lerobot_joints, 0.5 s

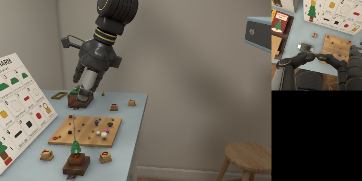R joints 12 40 20 127 58 -18 22, 670 40 997, 40 -3 -92, 13 -99 9, 6, tips 0 -18 158, 30 110 169, 0 11 160, -30 98 175. Torso joints 679. Base. Camera 482 778 1261, 4 -95 -31, -100 -4 0
{"j1.pos": 11.9, "j2.pos": 40.1, "j3.pos": 20.2, "j4.pos": 127.0, "j5.pos": 58.4, "j6.pos": -17.7, "j7.pos": 22.4, "grip.pos": 4, "thumb_x.pos": 0.0, "thumb_y.pos": -17.6, "thumb_z.pos": 157.9, "index_x.pos": 30.3, "index_y.pos": 110.3, "index_z.pos": 168.7, "middle_x.pos": 0.0, "middle_y.pos": 11.2, "middle_z.pos": 160.1, "ring_x.pos": -30.3, "ring_y.pos": 98.1, "ring_z.pos": 174.6, "t1.pos": 679.1, "forward.pos": 0.0, "left.pos": 0.0, "turn_left.pos": 0.0}

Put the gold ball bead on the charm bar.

{"j1.pos": 6.4, "j2.pos": 40.4, "j3.pos": 15.4, "j4.pos": 125.2, "j5.pos": 63.5, "j6.pos": -14.2, "j7.pos": 18.8, "grip.pos": 0, "thumb_x.pos": 0.0, "thumb_y.pos": -14.6, "thumb_z.pos": 156.9, "index_x.pos": 30.3, "index_y.pos": 114.3, "index_z.pos": 165.7, "middle_x.pos": 0.0, "middle_y.pos": 7.8, "middle_z.pos": 158.2, "ring_x.pos": -30.3, "ring_y.pos": 107.2, "ring_z.pos": 169.7, "t1.pos": 678.8, "forward.pos": 0.0, "left.pos": 0.0, "turn_left.pos": 0.0}
